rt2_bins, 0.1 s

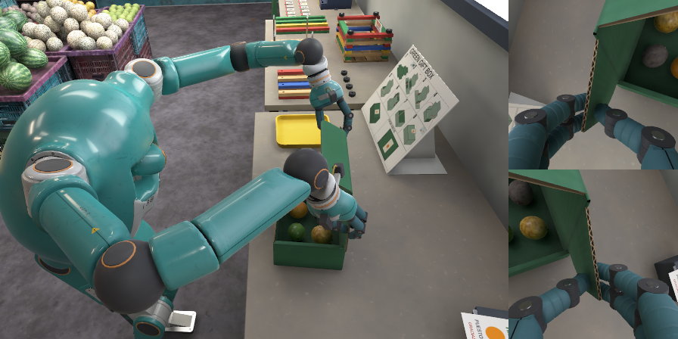R 641 -175 207, 41 29 -87, 90 -31 32, 0, tips 0 -11 145, 12 5 146, -12 6 147. L 643 183 207, 41 -28 -87, -90 -30 -33, 0, tips 0 9 145, 12 -7 146, -12 -9 147. Base. Camera 535 -711 790, -12 77 -63, 99 12 -4

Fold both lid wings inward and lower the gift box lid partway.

0 125 129 128 127 139 117 254 128 128 128 128 128 128 128 128 128 125 127 128 128 137 139 255 128 128 128 128 128 128 128 128 128 128 128 128
